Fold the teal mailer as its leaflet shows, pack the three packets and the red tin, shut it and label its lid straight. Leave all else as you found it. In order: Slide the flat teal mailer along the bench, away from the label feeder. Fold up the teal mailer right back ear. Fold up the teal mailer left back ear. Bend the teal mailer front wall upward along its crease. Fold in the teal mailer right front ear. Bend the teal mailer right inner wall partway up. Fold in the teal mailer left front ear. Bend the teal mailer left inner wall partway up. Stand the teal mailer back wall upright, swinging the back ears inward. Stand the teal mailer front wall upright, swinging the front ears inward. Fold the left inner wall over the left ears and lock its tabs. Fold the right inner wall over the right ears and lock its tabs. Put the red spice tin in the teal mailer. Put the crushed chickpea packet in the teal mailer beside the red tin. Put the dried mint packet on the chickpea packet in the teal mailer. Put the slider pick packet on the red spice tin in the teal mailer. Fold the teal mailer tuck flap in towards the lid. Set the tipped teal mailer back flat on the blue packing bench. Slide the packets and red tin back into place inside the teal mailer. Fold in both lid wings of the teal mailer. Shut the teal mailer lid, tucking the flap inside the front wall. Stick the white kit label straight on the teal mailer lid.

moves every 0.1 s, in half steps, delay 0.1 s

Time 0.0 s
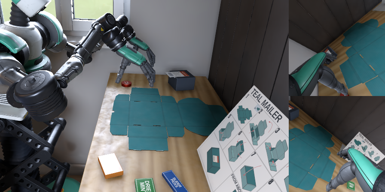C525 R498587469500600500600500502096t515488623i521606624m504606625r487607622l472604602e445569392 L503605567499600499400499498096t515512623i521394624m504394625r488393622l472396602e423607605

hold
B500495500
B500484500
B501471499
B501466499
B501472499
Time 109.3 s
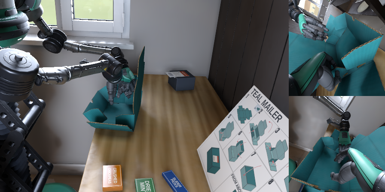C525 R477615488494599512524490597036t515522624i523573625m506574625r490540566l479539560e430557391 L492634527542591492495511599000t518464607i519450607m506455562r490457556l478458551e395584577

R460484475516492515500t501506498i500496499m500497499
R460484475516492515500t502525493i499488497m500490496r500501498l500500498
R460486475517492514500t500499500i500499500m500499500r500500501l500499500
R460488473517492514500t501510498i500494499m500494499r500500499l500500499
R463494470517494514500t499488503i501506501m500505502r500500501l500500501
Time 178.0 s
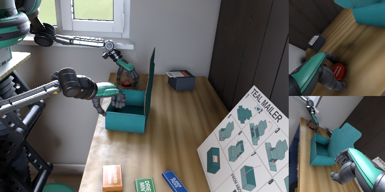C525 R478607452522594526559466573037t515521624i521573625m504573625r487574621l472576609e377591397 L484642588500600500403500525075t515498625i524408626m506408625r491460566l478461560e379579588

Lt500493500i500503500m500505500r500500497l501500497
Lt500489500i500505500m500507499
Lt500489500i500505500m500506500
Lt500490500i500506500m500506500r499500497l501500498
Lt501491499i500506500m500506500l501500498
Lt501491499i500507499m500507499r500500497l500500498
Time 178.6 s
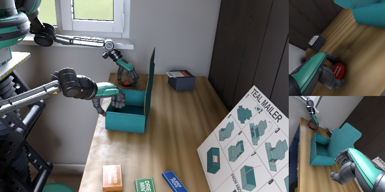C525 R478608452522594526559466573037t515521624i521573625m504573625r487574621l472576609e377591397 L484641588500600500403500525060t515489625i524413626m506415625r491460563l479461557e379579588

Lt500491499i500507499m500507499r500500497l500500498
Lt500490499i500507499m500508499l500500498
Lt500489499r500499497l500499498
L501480498i499505500l500499498
L499444496501502498500r500499498
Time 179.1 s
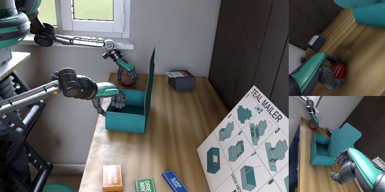C525 R478608452522594526559466573037t515521624i521573625m504573625r487574621l472576609e377591397 L484642588500600500403500525052t515486624i524419625m506419625r490460559l479461554e379579588

L501426482501512498500r500499498l500499499
L503436455500526500500
L508458433500534500500
L510476426502538499500r499498499l500499499e525502493
L511484424501540498500
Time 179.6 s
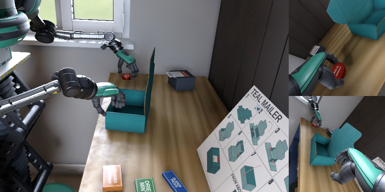C525 R477607452522594526559466573037t515521624i521573625m504573625r487574621l472576609e377591397 L485629582501600500407501537052t515486625i524419625m506420625r490458556l478459552e380576592

L509486423500540500500
L508486425500540500500
L508486427501540498500
L510486428501540498500
L508486425500540500500
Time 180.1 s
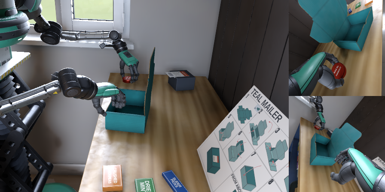C525 R478608452522594526559466573037t515521624i521573625m504573625r487574621l472576609e377590397 L488624561502600501428501569052t515486625i524419625m506420625r490457556l478458551e388577589

L510486426500540500500
L510486426501540498500
L510486426501538498500
L508484425501538498500
L508484425501540498500
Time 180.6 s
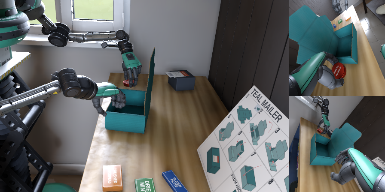C525 R478608452522594526559466573037t515521624i521573625m504573625r487574621l472576609e377590397 L490621541504600501457501590052t515486625i524419625m506420625r490457556l478458551e400578583

L510486426501540498500
L510486426500540500500
L510486426500540500500
L508484425501540498500
L508484425501538498500
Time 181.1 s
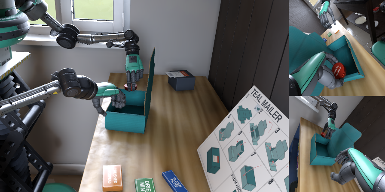C525 R478608452522594526559466573037t515521624i521573625m504573625r487574621l472576609e377590397 L493617522505600500492501600052t515486625i524419625m506420625r490457556l478458551e414576573

L507488442502530499500
L504494472
L500498494500504500500
hold
hold
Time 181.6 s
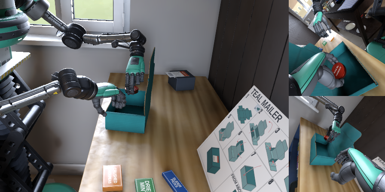C525 R478608452522594526559466573037t515521624i521573625m504573625r487574621l472576609e377590397 L494615510506600500513499599052t515486625i524419625m506420625r490457556l478458551e422574565

hold
L503538503
L507578504
L505600504
L504594501
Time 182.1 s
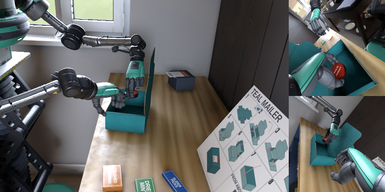C525 R478608452522594526559466573037t515521624i521573625m504573625r487574621l472576609e377590397 L495623510505600500513500599052t515486625i524419625m506420625r490457556l478458551e422575563

L500576500
L498552499
L500526500
L500508500
hold
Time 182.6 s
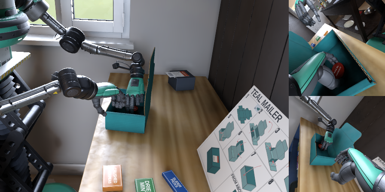C525 R478608452522594526559466573037t515521624i521573625m504573625r487574621l472576609e377590397 L495640511505600500513500599052t515486625i524419625m506420625r490457556l478458551e422577559

hold
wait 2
Lt500494500i500502500m500503500
Lt501500500i500501500m500501500
Lt500501500i500499500m500499500
Lt500501500i500498500m500498500
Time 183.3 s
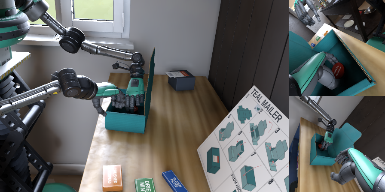C525 R478608452522594526559466573037t515521624i521573625m504573625r487574621l472576609e377590397 L495640511506600500513500599053t515487625i524419625m506419625r490457556l478458551e422577559

Lt500502500i500497500m500497500
Lt500503500i500497500m500497500
Lt500508500i500493500m500493500r500502504l501502503
Lr500501504l500501503
Li500496500r500502507l501502506
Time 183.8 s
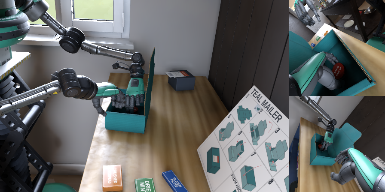C525 R478608452522594526559466573037t515521624i521573625m504573625r487574621l472576609e377590397 L495640511506600500513500599061t515491625i524414625m506415625r490457556l478458551e422577559

Lr500500504l500501503
Lr500500504
Lr500500502l500500502
Lr500500502
Lr500500502
Ll501500502
Rt500499501i500502501 Lr500501501
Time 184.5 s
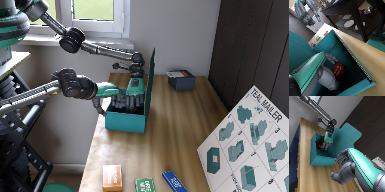C525 R478608452522594526559466573037t515521624i521573625m504573625r487574621l472576609e377590397 L495640511506600500513500599071t515496625i524411625m506411625r490459565l478460558e422577559

Rt500492502i501510502m500506501r500494498l501499500 Lr500501501
Rt500481502i501517502m501517502r501479487l503485497
Rt500473499i502526499m502527501r502468467l506470483
Rt500475497i502523497m502527499r502473451l506465462
Rr501488462l503479456
Rr501498478
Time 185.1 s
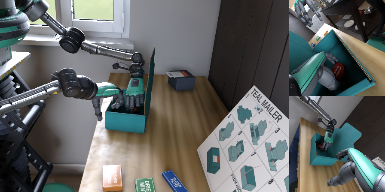C525 R478608452522594526559466573089t515495625i523600626m505598627r489542589l478546592e377590397 L495640511506600500513500599071t515496625i524411625m506411625r490460566l479460559e422577559

Rl500500487
Rr500500497l500500496
Rt500510501i500495501m500494500 L500480500
Rt500515501i500489501m500488500 L500444500
Rt500508501i500487501m500488500r500500499 L500416500
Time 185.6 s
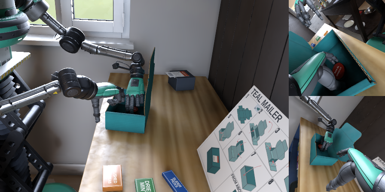C525 R478608452522594526559466573096t515490623i524604625m506605625r490540567l478539560e377590397 L495639511506600500513500599071t515496625i524411625m506411625r490460566l479460559e421577559

Rt500506500i500496500m500495500 L498408501
Ri500496500m500495500 L494410506498496501500
Rt500505500i500501500m500499500 L489416515496490501500
R503506484499508504500t500510501i500496500m500496500r500501498l501500498 L484436526492482500500
R507516456495522509500t500501500i500498500m500498500r500501500l501500500 L476464539488474498500
